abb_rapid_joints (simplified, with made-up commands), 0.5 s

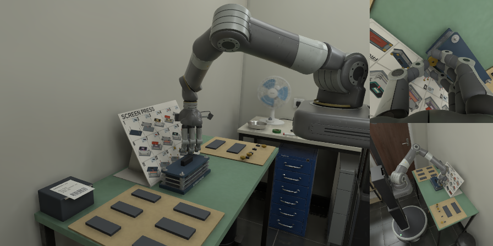R joints -47 70 -65 107 56 75 157, 579 5 97, -2 3 -100, -64 77 4, 16, tips 0 -17 175, 30 7 174, 0 22 179, -30 7 174. Torso joints 877. Base. Camera 88 968 481, 46 -85 -24, -88 -48 2
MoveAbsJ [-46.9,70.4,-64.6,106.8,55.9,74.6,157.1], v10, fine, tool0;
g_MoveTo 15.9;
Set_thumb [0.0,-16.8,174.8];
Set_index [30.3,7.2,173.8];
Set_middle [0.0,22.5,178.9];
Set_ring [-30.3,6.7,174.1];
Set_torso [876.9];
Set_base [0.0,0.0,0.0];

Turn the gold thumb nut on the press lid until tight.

MoveAbsJ [-47.0,70.4,-64.7,106.9,55.8,74.7,157.5], v10, fine, tool0;
g_MoveTo 0.4;
Set_thumb [0.0,-0.7,167.8];
Set_index [30.3,7.9,173.9];
Set_middle [0.0,1.4,171.8];
Set_ring [-30.3,6.5,174.1];
Set_base [-0.1,0.0,0.0];
